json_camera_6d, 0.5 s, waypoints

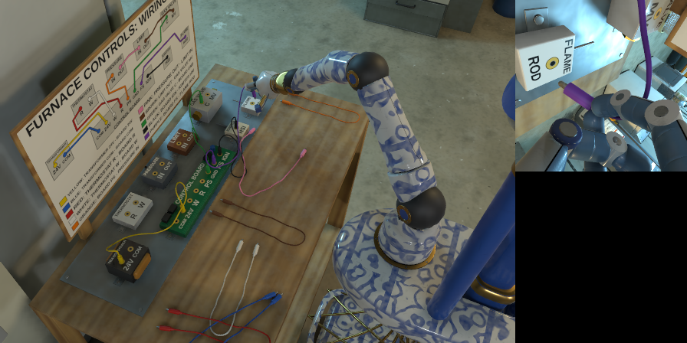R -15 -282 1677, -51 -8 86, -40 -86 -31, 13, tips 0 28 102, 7 -4 140, -6 -4 140. Base. Camera 2071, 1 -63 -77
{"arm": {"position": [-0.015, -0.282, 1.677], "rotation": [-0.765, 0.501, -0.404, -0.398, -0.862, -0.315], "gripper": 0.013, "thumb": [0.000, 0.028, 0.102], "index": [0.007, -0.004, 0.140], "middle": [-0.006, -0.004, 0.140]}, "base": [0.000, 0.000, 0.000]}

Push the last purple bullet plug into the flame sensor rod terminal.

{"arm": {"position": [-0.026, -0.274, 1.724], "rotation": [-0.764, 0.481, -0.430, -0.373, -0.873, -0.314], "gripper": 0.018, "thumb": [0.000, 0.028, 0.102], "index": [-0.009, -0.006, 0.129], "middle": [0.010, -0.006, 0.128]}, "base": [0.000, 0.000, 0.000]}
